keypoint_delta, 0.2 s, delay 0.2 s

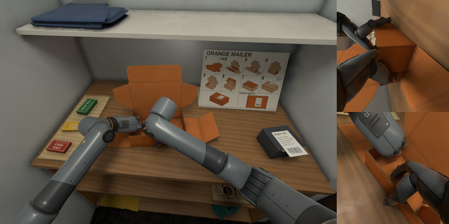R -62 569 391, 5 96 -27, -38 27 89, 69, tips 15 2 124, 27 85 125, 6 90 123, -16 88 121. L -168 559 464, -5 69 72, -100 1 -7, 0, tips 16 -38 124, 24 -52 125, 6 -52 123, -13 -53 121. Base. Head 0 46. Camera 598, 0 71 70, 100 0 0

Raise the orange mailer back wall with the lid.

R498517503503493495508499486t502503501i500503500m500502502r500500500 L498518502501498503501498503t503482494i499510496m500504499r500502499 B500500500
